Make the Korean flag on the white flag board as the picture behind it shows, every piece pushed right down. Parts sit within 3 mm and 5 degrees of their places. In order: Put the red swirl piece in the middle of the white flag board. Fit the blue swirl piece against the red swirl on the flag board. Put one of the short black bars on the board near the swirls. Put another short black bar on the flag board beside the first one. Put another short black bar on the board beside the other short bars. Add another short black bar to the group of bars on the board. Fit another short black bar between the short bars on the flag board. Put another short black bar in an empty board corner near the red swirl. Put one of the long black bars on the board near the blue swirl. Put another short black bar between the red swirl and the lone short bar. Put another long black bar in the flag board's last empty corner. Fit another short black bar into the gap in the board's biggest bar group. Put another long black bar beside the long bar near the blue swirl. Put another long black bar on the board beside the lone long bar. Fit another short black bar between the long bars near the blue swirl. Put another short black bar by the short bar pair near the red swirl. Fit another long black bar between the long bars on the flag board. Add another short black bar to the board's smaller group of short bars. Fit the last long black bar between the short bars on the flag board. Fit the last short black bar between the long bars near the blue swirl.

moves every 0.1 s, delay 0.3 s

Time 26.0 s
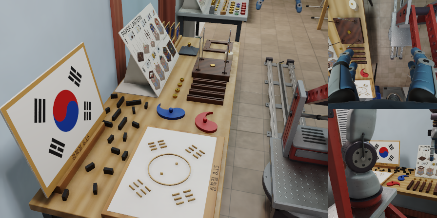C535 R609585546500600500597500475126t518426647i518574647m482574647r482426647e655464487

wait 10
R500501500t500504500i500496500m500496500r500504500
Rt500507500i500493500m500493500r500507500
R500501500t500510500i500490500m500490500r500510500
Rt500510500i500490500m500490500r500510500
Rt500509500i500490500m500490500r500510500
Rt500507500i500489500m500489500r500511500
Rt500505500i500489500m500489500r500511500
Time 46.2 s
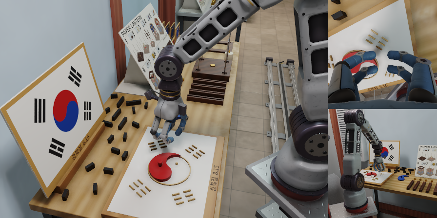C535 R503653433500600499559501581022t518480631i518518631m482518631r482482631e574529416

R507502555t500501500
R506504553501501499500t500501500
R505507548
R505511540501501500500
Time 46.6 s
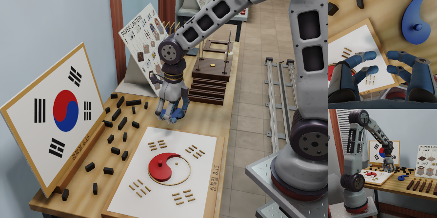C535 R506653457500600499559501580020t518481631i518517630m482517630r482483630e573530424

R504513527
R502514515
R500510507
R500505502
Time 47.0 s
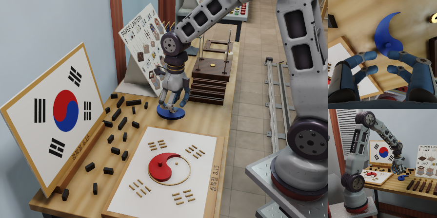C535 R509656476500600499561501580020t518482631i518518631m482518631r482482631e569533434

R500502500
hold
hold
hold
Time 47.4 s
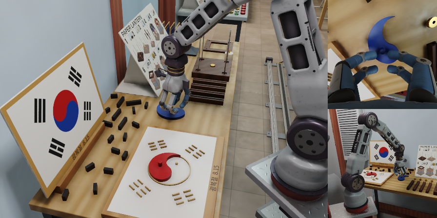C535 R509660479500600500560500580020t518482631i518518631m482518631r482482631e567535437

hold
R500502500
R500505500
R500510500
R500514500t500502500i500498500m500498500r500502500
R500512500t500505500i500495500m500495500r500505500
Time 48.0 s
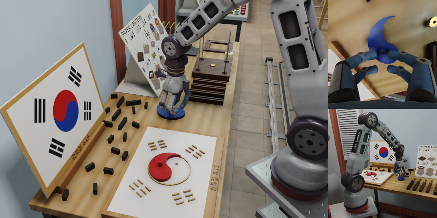C535 R509660479500600500560500580020t518482631i518518631m482518631r482482631e566535437

R500507500t500505500
Rt500504500i500495500m500495500r500505500
Rt500498500i500499500m500495500r500505500
Rm500495500r500505500
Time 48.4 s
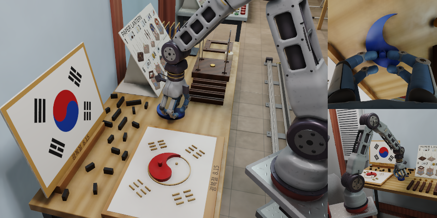C535 R509665479500600500560500580017t518484631i518517631m482516631r482484631e564537439

Rm500495500r500505500
Rm500495500r500505500
Rm500495500r500505500
Rt500504499i500496498m500497498r500503498
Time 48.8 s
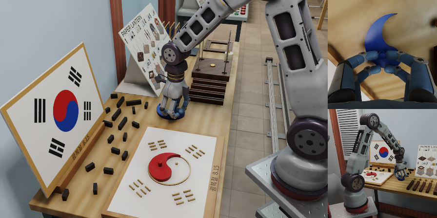C535 R509666479500600500560500580014t518485631i518514631m482511631r482489631e564537439

Rt500507497i500492496m500494496r500506496
Rt500508497i500489495m500491494r500509494
Rt500507497m500492495r500508495
R500497500i500489495m500492495r500508495
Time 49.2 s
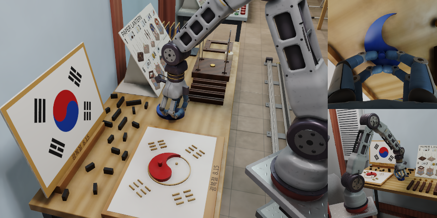C535 R509666479500600500560500580014t518484631i518514631m482507631r482493631e564537439

R501492499500499500500
R501482495500496500500
R500474488500491500500
R500472477500481500500
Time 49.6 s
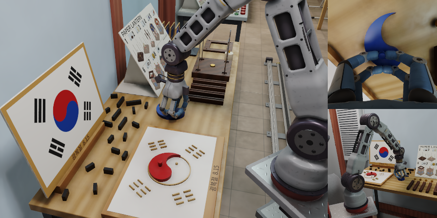C535 R509665479500600500560500580010t518487631i518512630m482506630r482494630e564537439

R501476466500473500500
R502483459500468500500
R502489456499467500500
R502494455499467500500
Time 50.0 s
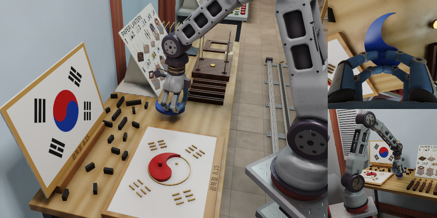C535 R509656474500600500548500588010t518487631i518512630m482506630r482494630e570533433

R502497454499467500500
R501499454499467500500
R501500454499467500500
R502500454500468500500
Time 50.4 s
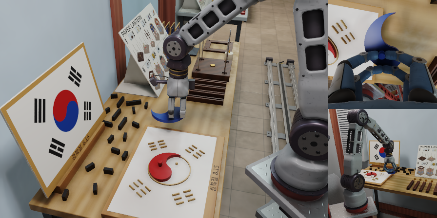C535 R510650455500600500502500600010t518487631i518512630m482506630r482494630e577529423

R502500454500468500500
R502501455499468500500
R502503456499469500500
R501505461499475500500
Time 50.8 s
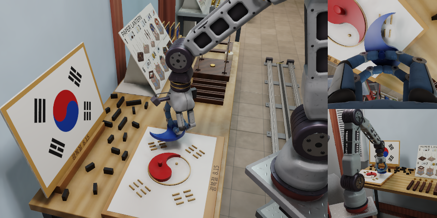C535 R510650435500600501454499589010t518487631i518512630m482506630r482494630e581528416

R501506467499483500500
R501509477499491500500
R501509486
R500507494
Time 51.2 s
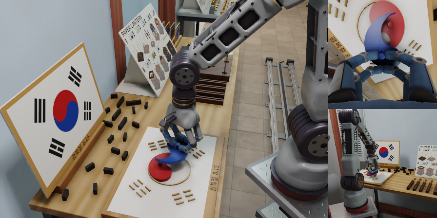C535 R511651417500600501421499561009t518487631i518512630m482506630r482494630e583527412

R500504498
hold
hold
hold
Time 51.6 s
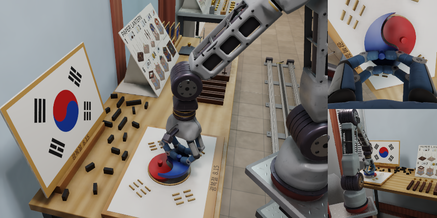C535 R511655409500600500416500554009t518487631i518512630m482506630r482494630e581527410

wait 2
R500501500
R500504500500501500500
R500506500500502500500
R501506500500502500500
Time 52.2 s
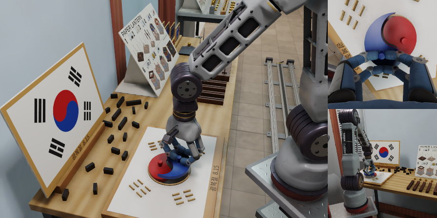C535 R511655409500600500416500554009t518487631i518512630m482506630r482494630e581528410

R501505499500502500500
R500504499
R500504500
hold
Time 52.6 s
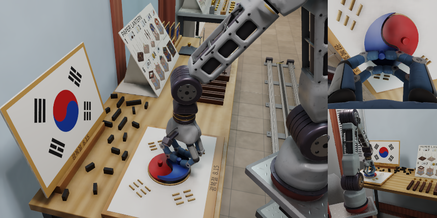C535 R511658409500600500418500557009t518487631i518512630m482506630r482494630e579528410

R500502500
R499501501500501500500
R499501501
R499501501500501500500
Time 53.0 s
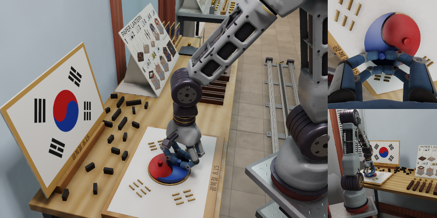C535 R511659409500600500418500557009t518487631i518512630m482506630r482494630e578528410

R499502500500501500500
hold
R500502500
R500502500
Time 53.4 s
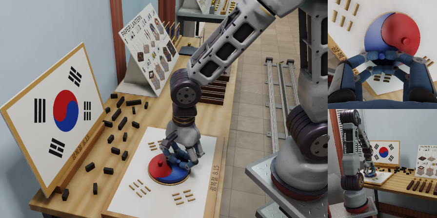C535 R511660410500600500419500558009t518487631i518512630m482506630r482494630e577528410

R500503500
R500504500t500507496i500491496
R500504501500499500500
R500503501
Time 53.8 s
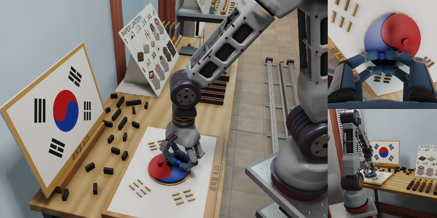C535 R511660409500600500419500559009t518486631i518512630m482506630r482494630e576529410

R500501500
hold
R500501500
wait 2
R500502500t500505498i500493497m500494497r500506497
Rt500501499i500498499m500498499r500502499
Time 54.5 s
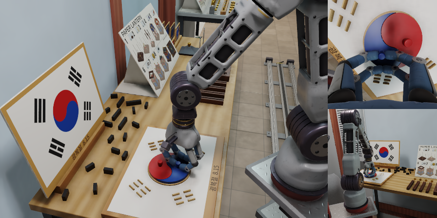C535 R511661410500600500418500558009t518487630i518512630m482506630r482494630e575529410

Rt500499500i500500501m500501500r500499500
Ri500501500
Rt500499500m500501500r500499500
R500500500t500499500i500501500m500501500r500499500
Rt500496500i500503500m500503500r500497500
Rt500493501i500507500m500509500r500491500
Rt500491501i500510500m500514500r500486500
Rm500513500r500487500
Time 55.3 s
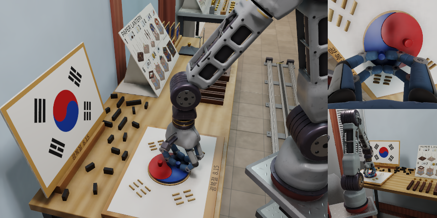C535 R511662410500600500418500558014t518484630i518514631m482508630r482492630e575529410

R500497500t500498499i500504499
R499492500t500508499i500497499m500497500r500503500
R495483499i500495500m500495501r500505501
R488478497500499500500m500495500
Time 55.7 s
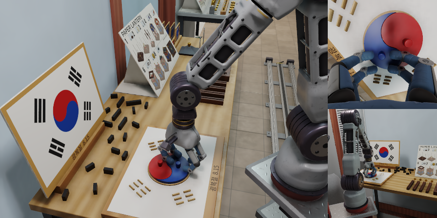C535 R511662410500600500418500558032t518475631i518523631m482521630r482479630e575529410

R474482493500494500500i500496500m500497500r500503500
R460491489500488499500t500500499i500498499m500498499r500502499
R453497488500484499500t500498500i500499500m500499500
R451499488500482500500
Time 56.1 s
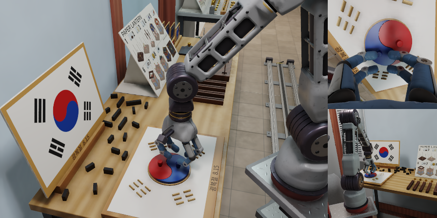C535 R507654409499600500418500557020t518484630i518519631m482517631r482483631e578528410

R451500488500481501500t500501500i500496499m500496499r500504499
R452501487499481500500t500501500i500499500m500500501r500500501
R453501487499481500500t500502499i500498499m500498499r500502499
R452502488500482501500t500501501i500500501m500502501r500498501
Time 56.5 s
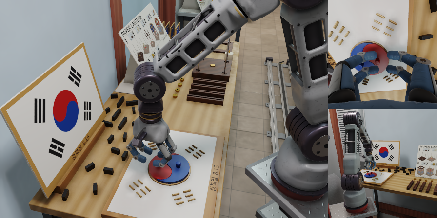C535 R487653404501600500406500535020t518482630i518517630m482516630r482484630e565532408

R453505488500482501500
R455508489500483501500t500500501
R461512490500485501500m500501500
R469516492500489501500
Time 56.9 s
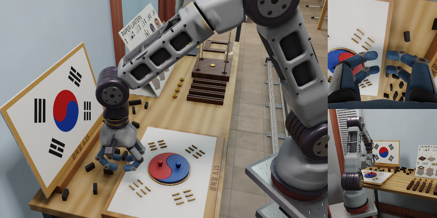C535 R467653398501600500400501508016t518484630i518516630m482515630r482485630e549540406

R481518495500494500500
R490515498
R496510499
R499505500
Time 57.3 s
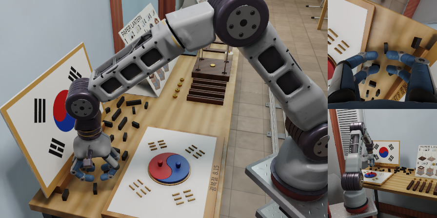C535 R452659394500600500401500488016t518484631i518516631m482516631r482484631e535550403

R501502500
hold
R500500500
hold
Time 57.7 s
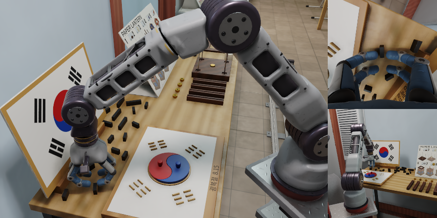C535 R450663394501600500401501488016t518484631i518516631m482516631r482484631e532553402

hold
R500503501500499500500
R500506501t500502500i500498500m500498500r500502500
R500507501t500505500i500495500m500495500r500505500
R500505500t500505500i500495500
Rt500504500i500495500m500495500r500505500
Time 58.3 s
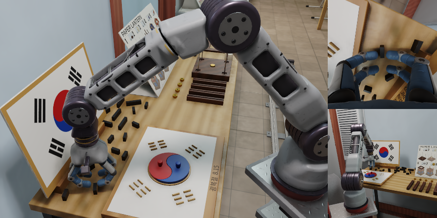C535 R450664394500600500401500487016t518484631i518516631m482516631r482484631e532553403

Rt500504500i500495500m500495500r500505500
Ri500495500m500495500r500505500
Rt500498500i500500499m500495500r500505500
Rt500500499i500498498m500499499r500501499
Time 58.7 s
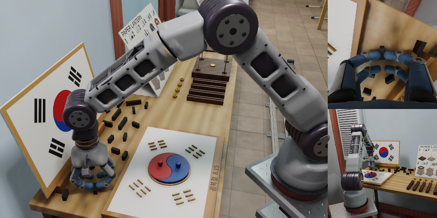C535 R450666394500600500401500487006t518489631i518511631m482511631r482489631e531554403

Rt500503498i500495497m500497498r500503498
Rt500504498i500494497m500496497r500504497
Rt500504498i500493497
R500497500
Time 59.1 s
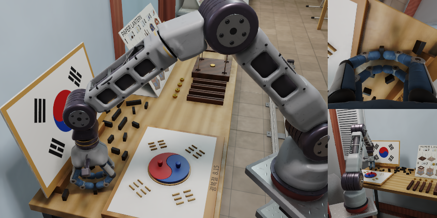C535 R450665394500600500401500487005t518489631i518510631m482507631r482493631e531554403

R501492501500499500500
R505480502500498500500
R511471505500497500500
R523469510500494500500
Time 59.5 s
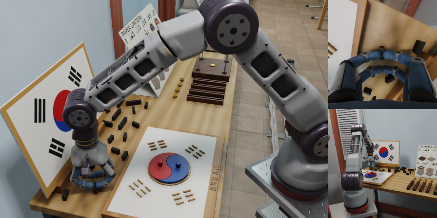C535 R450665394500600500401500487004t518489631i518510631m482507630r482494630e531554403

R535474514500490500500
R542481517500488500500
R545489519500488500500
R547495520500488499500
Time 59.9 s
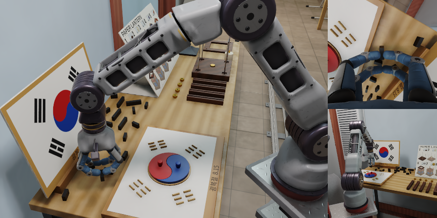C535 R457653397500600500402500480004t518489631i518510631m482507630r482494630e539547404

R548497519500488499500
R547499519500488499500
R547500519500488500500
R547501520500489499500
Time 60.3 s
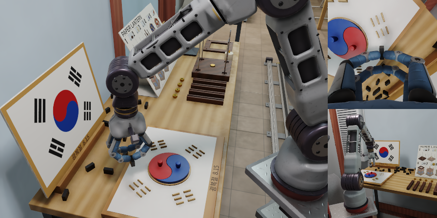C535 R477649405500600500407500462004t518489631i518510631m482507630r482494630e555536408

R547501520500489499500
R546503519500488500500
R545505518500489500500
R540510516501491499500
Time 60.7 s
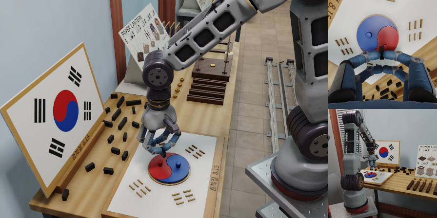C535 R497649414500600500415500447004t518489631i518510631m482507630r482494630e571530411

R532514514501494499500
R521516509500497499500
R510514504
R504510501
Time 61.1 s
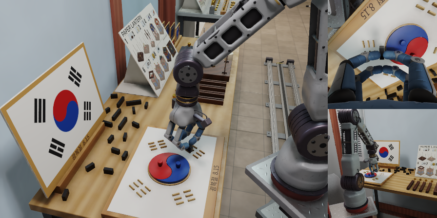C535 R515652421500600500424500435004t518489631i518510631m482507630r482494630e585527413

R501505500
R500502500
hold
hold
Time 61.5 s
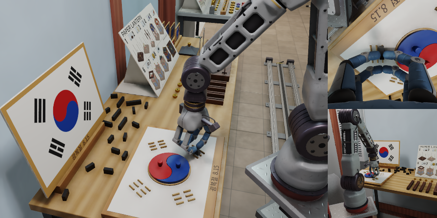C535 R520657423500600500425500434004t518489631i518510631m482507630r482494630e585527413

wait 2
R500501500
R500504499
R500505499
R500505499
R500505500
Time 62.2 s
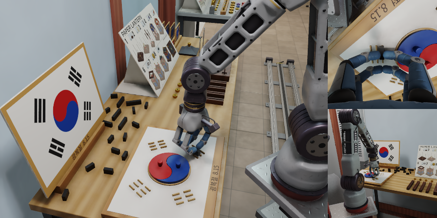C535 R519658423500600500425500434004t518489631i518510631m482507630r482494630e584527413

R500505500
R500504500
R500503500
R500500500
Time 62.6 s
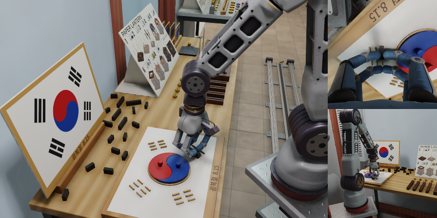C535 R519660423500600500425500434004t518489631i518510631m482507630r482494630e582527414

hold
hold
hold
hold
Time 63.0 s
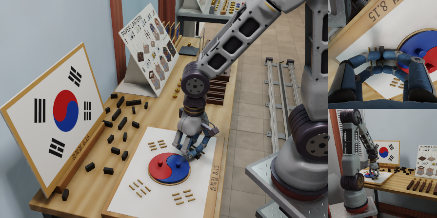C535 R519661423500600500425500434004t518489631i518509631m482507630r482494630e582527414

hold
Ri500494496
R500499500t500501499i500497498m500499499r500501499
Rt500499500i500501500m500501500r500499500
hold
Rt500499500i500502500m500501500r500499500
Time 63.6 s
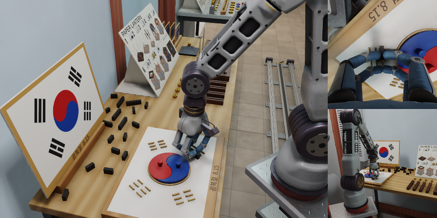C535 R519661423500600500425500434004t518489631i518509631m482507630r482494630e582527414

Rt500497500i500504500m500505500r500495500
Rt500494500i500506500m500508500r500492500
Rt500496500
R499497500
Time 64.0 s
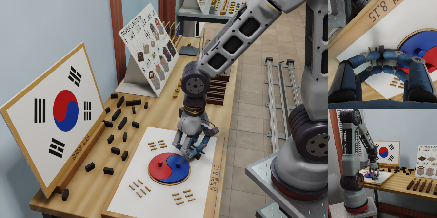C535 R519661423500600500425500434006t518488631i518510631m482508630r482493630e582527414

R497493501
R485488502500498500500
R471486503500496500500
R458489504500493500500
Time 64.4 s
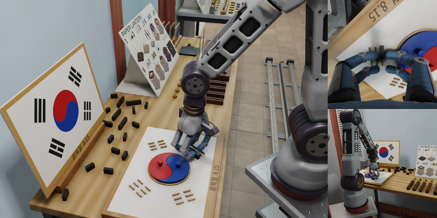C535 R519660423500600500425500434016t518483631i518516631m482515630r482485630e582527414

R451493505500490500500
R447497506500489500500
R446499506500489501500
R446500506500488501500
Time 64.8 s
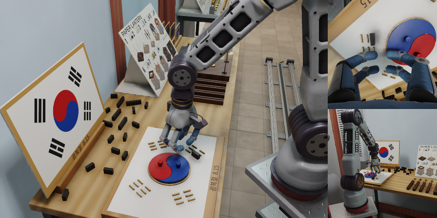C535 R508655424500600500429500429017t518483631i518516631m482516630r482485630e577528414

R447501506500488501500
R448503506500489500500
R450506505500490500500
R455510505500491501500
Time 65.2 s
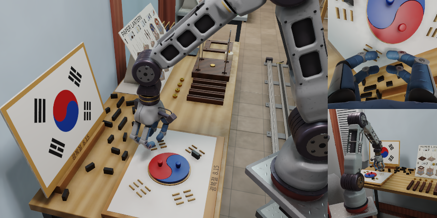C535 R485654426500600500442500418017t518483631i518516631m482516630r482485630e560534416

R463513504500493501500
R476514503500496501500
R487515501
R495510501
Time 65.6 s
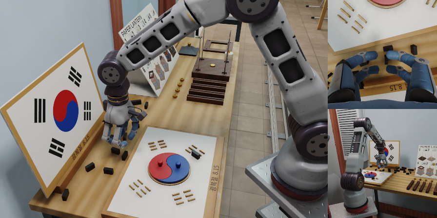C535 R464657429501600500455500411017t518483631i518516631m482516630r482485630e544544418

R499506500
hold
hold
hold
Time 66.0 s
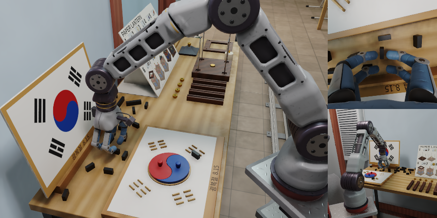C535 R457662430500600500459500409017t518483631i518516631m482516630r482485630e536549419

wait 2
R500503501
R500507501501501500500t500503500i500498500m500499501r500501501
R500507501t500506500i500494500m500496501r500505501
R500505500500501500500m500495500r500505500
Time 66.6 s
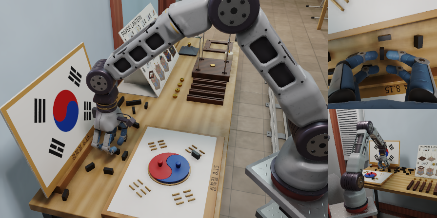C535 R457663430500600500458500409017t518483631i518516631m482516630r482485630e536549419

Rt500505500i500494500m500495500r500506500
Rt500504500i500494500m500495500r500506500
Rt500499500i500499500m500495500r500505500
Rt500498499m500495500r500505500
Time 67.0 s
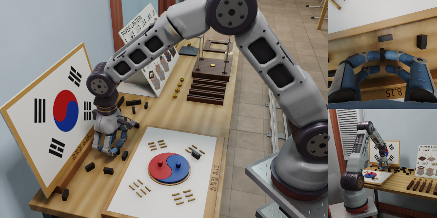C535 R457665430500600500457500410008t518488631i518512631m482513631r482488631e535550419

R500501500t500501499i500497498m500499499r500501499
Rt500504498i500494497m500497497r500504497
Rt500505498i500493496m500496496r500505496
hold
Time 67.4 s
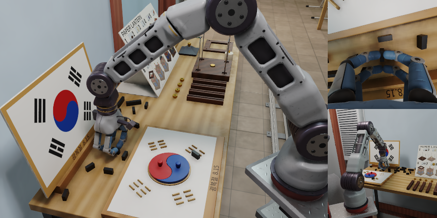C535 R457665430500600500457500410005t518489631i518510631m482508631r482493631e535550419

R500497500m500496498
R502492500
R509482499500502500500
R518475499500504500500
R531476499500507500500
